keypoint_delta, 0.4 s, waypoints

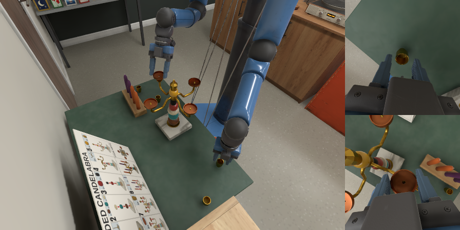R -61 509 660, -15 88 -44, -94 0 33, 54. L 212 716 351, -1 100 0, -94 -1 33, 43. Base. Camera 1519, 0 77 64, 100 0 0

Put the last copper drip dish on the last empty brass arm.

R500507500491501504510501498 L500500500 B500500500
